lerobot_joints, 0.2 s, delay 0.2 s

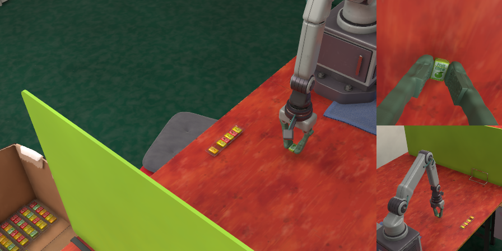R joints -7 57 115 0 9 6, 373 49 41, 0 0 -100, 3 -100 0, 16. Camera 1231 516 1041, -51 -51 -69, -67 74 -5
{"j1.pos": -7.5, "j2.pos": 56.6, "j3.pos": 114.5, "j4.pos": -0.4, "j5.pos": 8.7, "j6.pos": 6.0, "grip.pos": 16}

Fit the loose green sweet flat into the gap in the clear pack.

{"j1.pos": -4.7, "j2.pos": 51.0, "j3.pos": 123.3, "j4.pos": -1.8, "j5.pos": -4.4, "j6.pos": 16.5, "grip.pos": 13}
